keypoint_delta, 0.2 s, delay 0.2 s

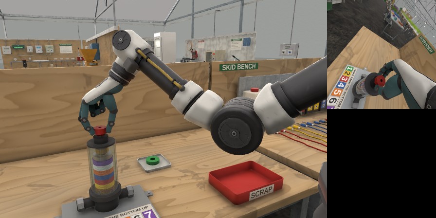R -171 194 565, 0 100 1, -98 0 -18, 24, tips 17 27 124, 24 66 125, 6 67 125, -9 41 57, -21 41 52. Base. Camera 413, 0 24 97, 100 1 0

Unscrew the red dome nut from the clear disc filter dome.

R500500502475499514523499482t499504499i500499499m500498499r500501500l500501500 B500500500
